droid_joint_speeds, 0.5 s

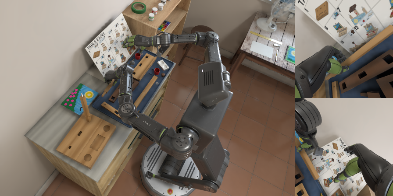R joints 93 68 -88 111 54 -32 28, 582 -242 254, 55 8 -83, 70 49 52, 96, tips 15 -12 123, 21 106 124, 4 106 125, -13 107 122, -28 104 102. L joints 78 -5 -84 55 40 -77 62, 620 -59 70, 0 14 -99, -100 -1 -1, 14, tips 16 -33 126, 21 -63 124, 4 -61 123, -10 -40 66, -21 -39 60. Torso joints 422. Base. Camera 82 641 1276, 19 -51 -84, -86 -49 10

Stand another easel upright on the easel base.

[0.00, 0.00, 0.00, 0.00, -0.01, -0.01, 0.01, 0.00, 0.000, 0.000, 0.000, 0.000, 0.000, 0.000, 0.000, 0.000, 0.000, 0.000, 0.000, 0.000, 0.000, 0.000, 0.000, -0.04, 0.38, 0.11, 0.60, 0.02, -0.07, 0.18, 1.00, 0.000, 0.000, 0.000, 0.000, 0.000, 0.000, 0.000, 0.000, 0.000, 0.000, 0.000, 0.000, 0.000, 0.000, 0.000, 0.000, 0.000, 0.000, 0.000]
